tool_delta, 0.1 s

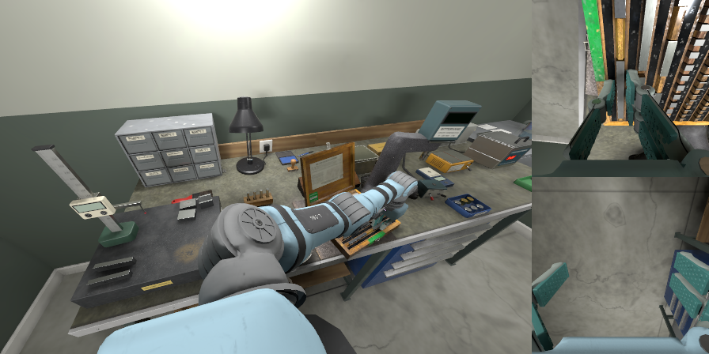R 569 453 -158, 0 100 0, -25 0 97, 120. L 442 574 417, 18 98 10, -46 0 89, 14. Camera 1529, 0 63 77, 100 0 0

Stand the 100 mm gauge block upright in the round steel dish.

R500500500 L501500503500500500501
